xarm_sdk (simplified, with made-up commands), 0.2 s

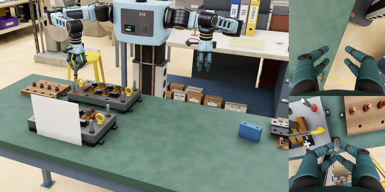R 369 -239 138, 1 -1 -100, -17 -99 1, 10, tips 18 -13 130, 19 13 131, -19 6 127, -19 -6 128. L 308 422 219, 0 1 -100, -95 -30 0, 38, tips 19 27 131, 19 -27 131, -19 -27 131, -19 28 131. Base. Camera 1655 651 717, -84 -33 -44, -37 93 1
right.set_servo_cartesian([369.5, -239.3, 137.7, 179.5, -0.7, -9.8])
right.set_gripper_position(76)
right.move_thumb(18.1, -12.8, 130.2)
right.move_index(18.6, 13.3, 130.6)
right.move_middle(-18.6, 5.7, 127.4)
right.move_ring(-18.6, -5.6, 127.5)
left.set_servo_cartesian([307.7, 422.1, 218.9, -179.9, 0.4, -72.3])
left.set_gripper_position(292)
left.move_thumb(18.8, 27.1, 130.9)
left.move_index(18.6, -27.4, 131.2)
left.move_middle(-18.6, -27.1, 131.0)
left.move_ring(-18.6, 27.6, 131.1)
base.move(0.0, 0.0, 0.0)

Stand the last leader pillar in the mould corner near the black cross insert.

right.set_servo_cartesian([337.2, -193.7, 126.4, 179.8, -0.3, -1.4])
right.set_gripper_position(0)
right.move_thumb(18.2, -1.1, 124.9)
right.move_index(18.6, -6.6, 121.0)
right.move_middle(-18.6, -4.6, 122.1)
right.move_ring(-18.6, 5.4, 121.7)
left.set_servo_cartesian([307.7, 422.3, 218.7, -179.9, 0.3, -72.4])
left.set_gripper_position(294)
left.move_index(18.6, -27.6, 130.6)
left.move_middle(-18.6, -26.6, 131.2)
left.move_ring(-18.6, 27.4, 131.2)
base.move(0.1, 0.0, 0.0)
